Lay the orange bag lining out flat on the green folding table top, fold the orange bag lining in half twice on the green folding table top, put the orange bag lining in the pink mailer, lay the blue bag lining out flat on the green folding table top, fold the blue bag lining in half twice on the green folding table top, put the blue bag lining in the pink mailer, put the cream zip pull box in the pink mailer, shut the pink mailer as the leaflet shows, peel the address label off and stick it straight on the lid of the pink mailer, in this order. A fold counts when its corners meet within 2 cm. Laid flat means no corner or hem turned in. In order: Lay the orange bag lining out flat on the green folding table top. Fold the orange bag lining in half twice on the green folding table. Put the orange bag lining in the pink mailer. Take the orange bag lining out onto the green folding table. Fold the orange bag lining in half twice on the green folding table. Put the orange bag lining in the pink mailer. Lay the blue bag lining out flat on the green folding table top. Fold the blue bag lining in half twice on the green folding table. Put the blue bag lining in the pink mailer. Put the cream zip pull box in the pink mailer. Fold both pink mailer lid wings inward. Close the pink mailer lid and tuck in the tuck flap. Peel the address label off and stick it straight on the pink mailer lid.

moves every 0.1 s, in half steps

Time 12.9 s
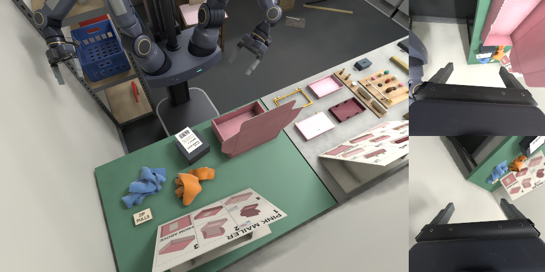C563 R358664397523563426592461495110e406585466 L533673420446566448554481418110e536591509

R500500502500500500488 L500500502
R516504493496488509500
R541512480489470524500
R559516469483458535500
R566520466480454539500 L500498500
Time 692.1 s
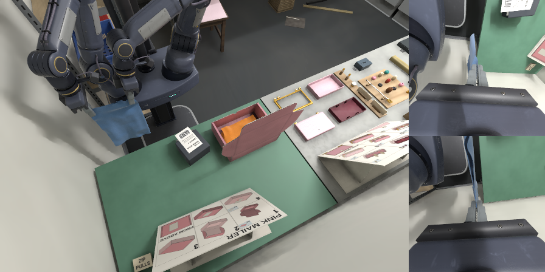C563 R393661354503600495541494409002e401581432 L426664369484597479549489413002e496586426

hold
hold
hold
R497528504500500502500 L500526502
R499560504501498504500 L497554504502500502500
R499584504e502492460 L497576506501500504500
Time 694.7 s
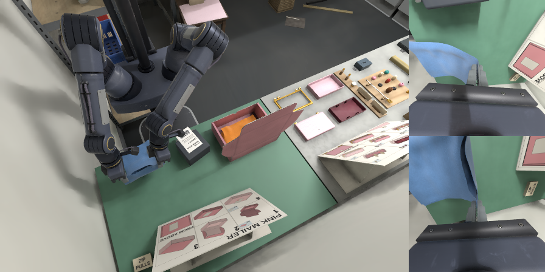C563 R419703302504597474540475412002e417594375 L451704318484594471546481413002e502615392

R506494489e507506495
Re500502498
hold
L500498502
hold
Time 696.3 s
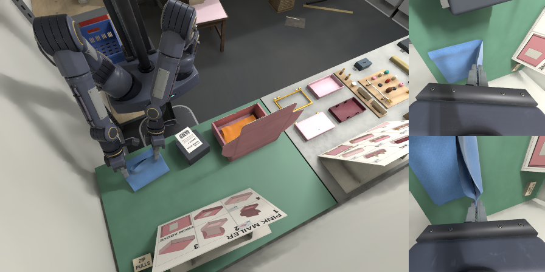C563 R413714312508590458542458420002e402591370 L443714332488585448539456419002e478600398

R488520526488502496500 L490522527488504498500
R488520525488504496500 L489520523486504500500
R481526532486504498500e448524456 L481526530484506500500
R478534537484504498500e453536446 L479532535482506501500
R478534537483506495500e472544445 L476532537482506501500
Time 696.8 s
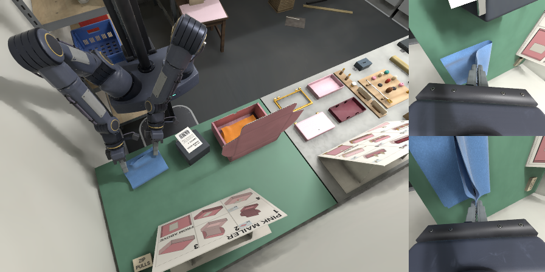C563 R409721319509585447539448424002e388595360 L439721339486578439536446424002e487610391

R482534536484506496500e492548446 L481532534482506501500
R483530532486504498500 L481530532484508500500
R484528528488504498500 L484528528486506500500
R491518519492502499500 L489518519492504501500
R497506510496502499500
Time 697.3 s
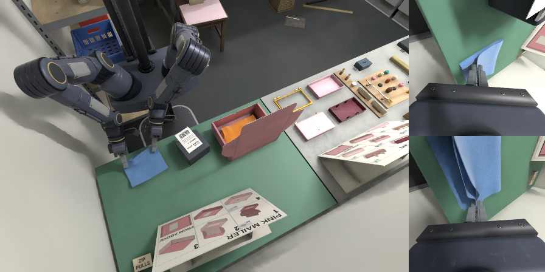C563 R405729326509578438535439429002e388607349 L434728346482569430533437429002e488623383

hold
R500498502
hold
R500500502 L500500502498500500500
R495504507496500499500 L499504508496500499500
R492508511494502499500 L496510514492502497500
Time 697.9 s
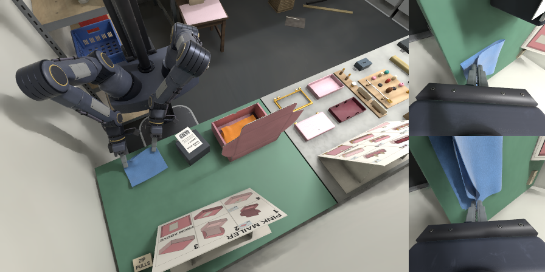C563 R404729327509577437534438429002e388608347 L434728346482569430532436430002e488624382

R492510513494502499500 L494512513492502497500
R494508513494502499510 L494510513492500499514
R495502509 L497504510496500499510
L499498506
R500494502
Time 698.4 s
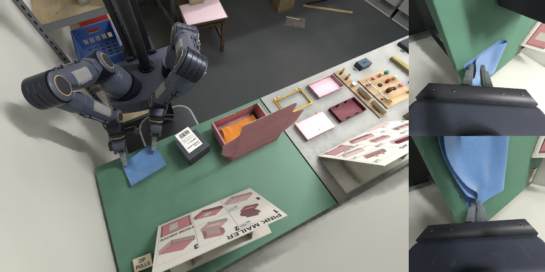C563 R403731329509575434533436431007e389613344 L433730348482565426531433433016e486627380

L499498504
R501494504
R499494506 L499494506
R494494515502500502500 L494494515
R488494525504500503533 L488492525504500503533
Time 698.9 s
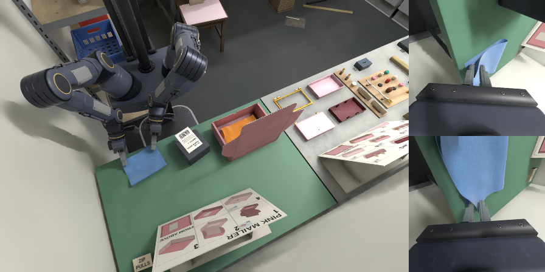C563 R402730330508575435533436431012e389612345 L432729349482566427531433432012e486627380

R485488532508498503500 L485490530510500503500
R485482532514498504500 L485484530515498506500
R490476523521498507500 L491480521521498507500
R496476512527498508540 L497478510527498510540
R503484505527498508540 L502486502527498510540
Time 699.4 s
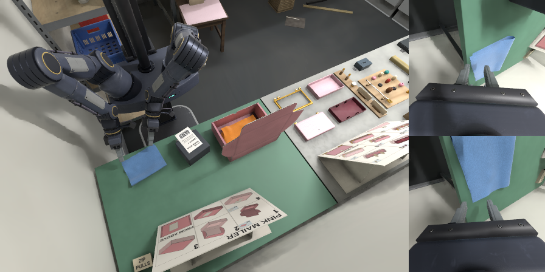C563 R399726336505584446537449423054e386600355 L429726355479575438535446423041e488619385

R506498501523498506540 L502496500525498510540
R505508497523498508540 L502504498525498510540
R503512496523498508500 L503508496525498510538
R504510499525498508500 L503508496525498510500
R504508499521500507500 L502506498521498509500
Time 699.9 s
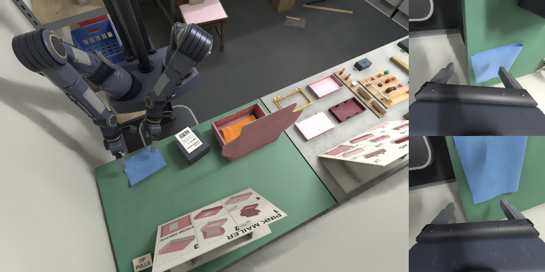C563 R400727335500594466541469414108e393594362 L430727354473585455540468414108e490613389

R504504499 L502502500511498506500
R502500500504500503500
hold
L500498502500500500500
hold
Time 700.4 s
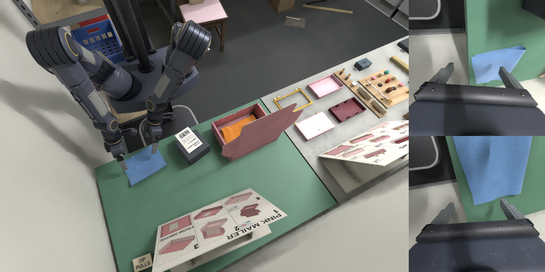C563 R401728334498596471542475413108e399594364 L430727354471587460542474413108e489612390

hold
R500518502 L500516502
R500534502496500499500e479534452 L500532502498500500500
R500540500e476540446 L500540502
R502534500496502499500e483536455 L500534502498500500500
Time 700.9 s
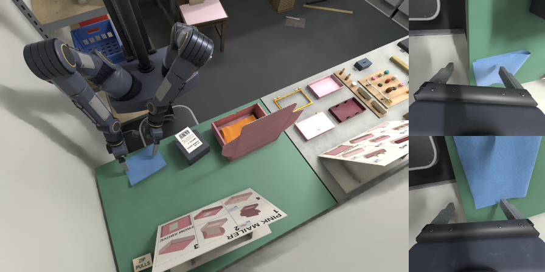C563 R401733334498595470542473413108e396599357 L430733353471587459542473413108e491618386

R502528502496502499500 L500526502496500499500
R499522504496500499500 L499520504496500499500
R498512514494500497500 L502512510496500497500
R498510526496500497500 L504506515494500497500
R497508536498500500500 L503506521494500497500
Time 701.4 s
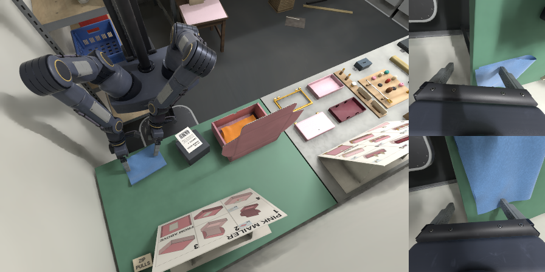C563 R401738336500593464540467414109e392605350 L430737355473585456541469415108e493625383

R496508538498498500500 L503506523496500497500
R494508538498498500500 L503506523496500497500
R493508535498500500500 L503506523
R494508538500500500500 L502506525498500498500
R494508538500500500500 L502506525498500498500
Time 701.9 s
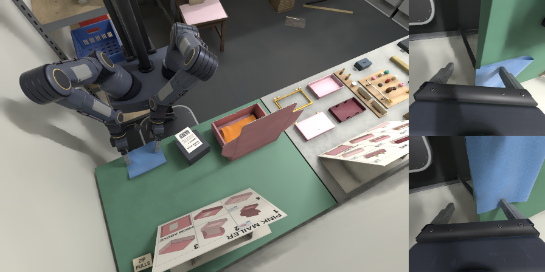C563 R400738343502591459540462416109e390610346 L431738359475584451540463416108e494628382

R494508538500500498500e497528481 L502506525496500497500
R495506534498498498500e497528481 L503504523496500497500
R496498524498498500500e498518490 L502496514496500497500
R499492510496500499500 L501490506496500497500
R499492504 L502490500496500499500
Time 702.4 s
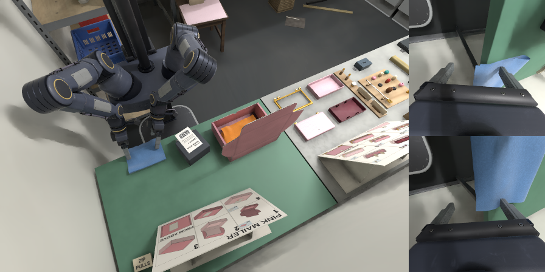C563 R399738349504590456539458418108e389615342 L431737362477582447539458418108e493630381

hold
L502498502
hold
hold
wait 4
Re512496504
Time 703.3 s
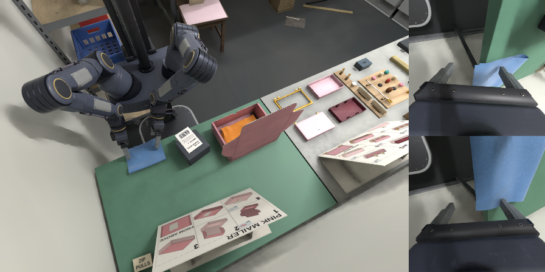C563 R399738349504590456539458418108e389615342 L431737362476581447539458418108e494629381

Re531494509
Re545492513
Re549492513
hold
hold
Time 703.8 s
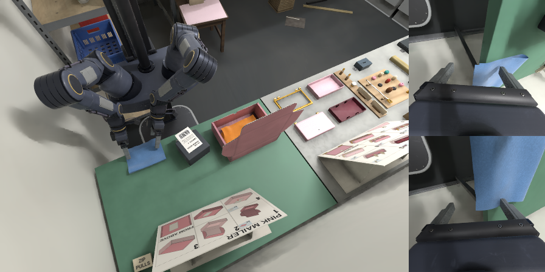C563 R399738349504590456539458418108e397613345 L431737362476581447539458418108e494629381

hold
R500506500498498498500 L502508500499498496500
R500512498497498495500 L502516500497498493500
R500510498497498493500 L499514506497498493500
R502504498497498493500 L499506508497498493500
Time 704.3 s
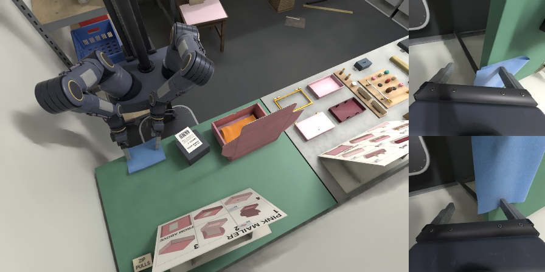C563 R399739348507589454539455419108e395617342 L431739362480581445539455419108e491631379

R507500493491496491500 L502502500492496489500
R513498484484496485500 L510498487484496485500
R518502474482496485500 L515502478480496485500
R521506469484496487500 L520508475482498485500
R521504469487498490500 L518506472485498490500
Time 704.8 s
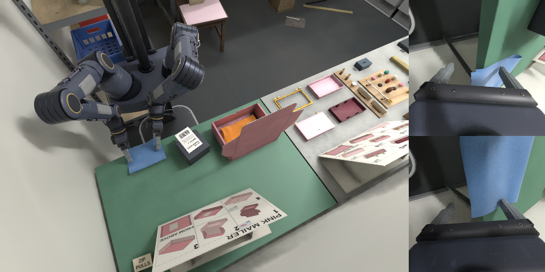C563 R403740343518581445536442427108e392625337 L434740359491575435535441427108e483634377

R519500466489498492500 L516500472489498492500
R519496470491498495500 L514494474491500495500
R516494472492500497500 L514494476492500497500
R511494483 L510496485
R503496494498500500500 L505498497498500500500
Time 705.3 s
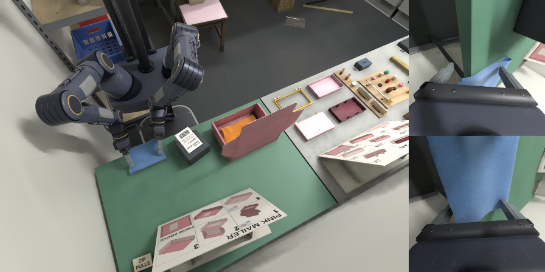C563 R407740335522576439533436431108e392625337 L438740352495571430533435432108e483635377

hold
R500500502 L500498502
L500498502
R502504502
R502510502
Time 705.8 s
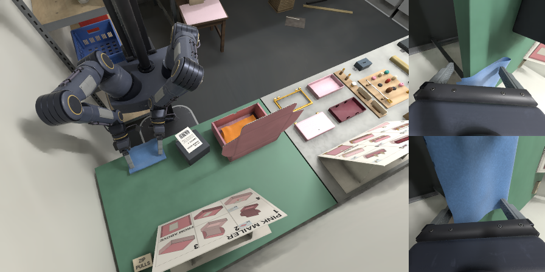C563 R407740335522576439534435431108e392625337 L438740352495571429532434432108e483635377

R502512502
R500512502
R497506508
R496500512
R497492510502502500500
